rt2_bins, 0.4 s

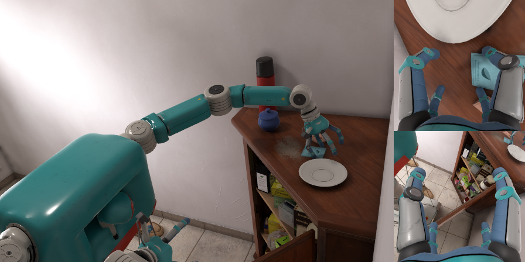R 368 -61 504, -12 81 -57, 91 -13 -38, 126, tips 0 -73 123, 72 0 123, 0 72 123, -72 0 123. L 618 572 412, 44 -6 -89, -72 -61 -32, 90, tips 0 55 124, 49 0 124, 0 -49 124, -55 0 123. Camera 792 -509 1153, -47 73 -50, 87 46 -16

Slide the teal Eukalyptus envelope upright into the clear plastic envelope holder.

0 128 128 128 128 128 128 0 128 128 128 128 128 128 128 128 128 128 128 128 102 113 130 126 117 135 80 128 126 128 130 128 128 128 127 128 125 128 128
